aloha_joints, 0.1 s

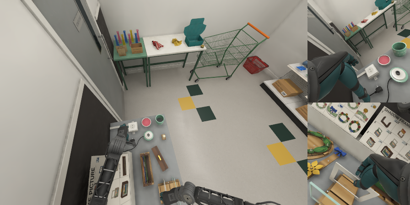R joints -23 40 -59 102 45 -29 -65, 10 -67 136, -6 6 -100, -12 99 7, 16, tips 15 31 125, 21 63 126, 4 62 126, -13 63 122. L joints -10 11 -21 113 -9 -65 26, 437 144 302, 0 0 -100, -100 0 0, 96, tips 15 12 123, 21 -106 124, 4 -106 125, -13 -107 122. Torso joints 769. Base. Camera 226 -12 1067, 50 -9 -86, -19 -98 0
[-0.183, 0.194, -0.373, 1.973, -0.164, -1.142, 0.461, 1.00, 0.015, 0.012, 0.123, 0.021, -0.106, 0.124, 0.004, -0.106, 0.125, -0.013, -0.107, 0.122, -0.409, 0.698, -1.031, 1.776, 0.780, -0.501, -1.127, 0.17, 0.015, 0.031, 0.125, 0.021, 0.063, 0.126, 0.004, 0.062, 0.126, -0.013, 0.063, 0.122, 0.769, 0.000, 0.000, 0.000]

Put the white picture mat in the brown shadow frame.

[-0.183, 0.194, -0.373, 1.973, -0.163, -1.142, 0.461, 1.00, 0.015, 0.012, 0.123, 0.021, -0.106, 0.124, 0.004, -0.106, 0.125, -0.013, -0.107, 0.122, -0.408, 0.696, -1.032, 1.774, 0.779, -0.503, -1.127, 0.13, 0.015, 0.035, 0.125, 0.021, 0.059, 0.126, 0.004, 0.059, 0.126, -0.013, 0.060, 0.122, 0.769, 0.000, 0.000, 0.000]
